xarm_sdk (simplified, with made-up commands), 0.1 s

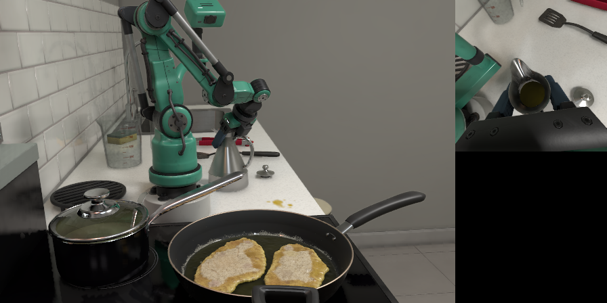R 86 177 110, -49 45 -75, 67 74 0, 43. Camera 202 -867 368, -10 96 -26, 99 10 -2
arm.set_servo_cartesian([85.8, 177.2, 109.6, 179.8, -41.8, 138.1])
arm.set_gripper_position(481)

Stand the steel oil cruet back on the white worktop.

arm.set_servo_cartesian([86.0, 177.2, 108.7, 180.2, -42.3, 137.8])
arm.set_gripper_position(850)
